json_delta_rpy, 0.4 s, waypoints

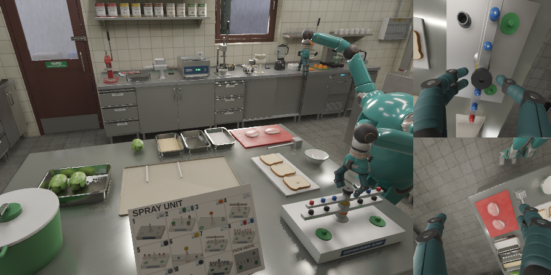R 386 -456 442, 0 0 -100, 0 100 0, 126, tips 0 -75 146, 12 74 147, -12 74 147. L 462 547 201, 1 -1 -100, -43 90 -1, 49, tips 0 34 145, 12 -32 147, -12 -33 146. Base. Camera 973 1376 812, 3 -90 -44, -100 -4 0

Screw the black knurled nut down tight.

{"right": {"position": {"x": 0.1, "y": 0.0, "z": 0.0}}, "left": {"position": {"x": 0.0, "y": 0.0, "z": 8.1}, "grip": 0.48, "thumb": {"thumb_x": 0.0, "thumb_y": 8.6, "thumb_z": 0.0}, "index": {"index_x": 0.0, "index_y": -8.8, "index_z": -0.9}, "middle": {"middle_x": 0.0, "middle_y": -8.2, "middle_z": 0.0}}, "base": {"forward": 0.1, "left": 0.0, "turn_left": 0.0}}
